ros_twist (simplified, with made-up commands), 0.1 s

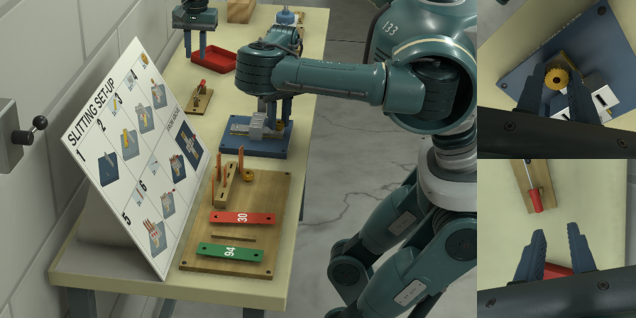R 590 -300 108, 1 0 -100, 100 -1 1, 25. L 344 -64 50, 0 0 -100, 78 62 0, 26. Base. Camera 216 1493 891, 12 -85 -52, -99 -15 1

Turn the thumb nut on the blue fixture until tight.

right_twist: {linear: {x: 0.000, y: 0.000, z: 0.000}, angular: {x: 0.00, y: 0.00, z: 0.00}}
right_gripper: {position: 0.025}
left_twist: {linear: {x: -0.002, y: -0.004, z: -0.001}, angular: {x: 0.00, y: 0.00, z: -1.75}}
left_gripper: {position: 0.020}
cmd_vel: {linear: {x: 0.000, y: 0.000}, angular: {z: 0.00}}
